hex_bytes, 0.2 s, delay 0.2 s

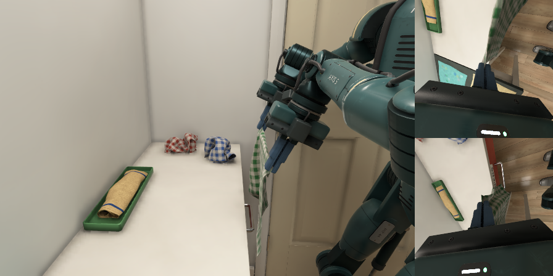R 160 227 781, -40 92 5, 91 40 -12, 2. L 133 238 527, -40 91 4, 91 41 -11, 2. Base. Camera 1208, 0 32 95, 100 0 0

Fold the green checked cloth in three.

8097448B57F07FB804FCB8027418AB800800800FFF800800800
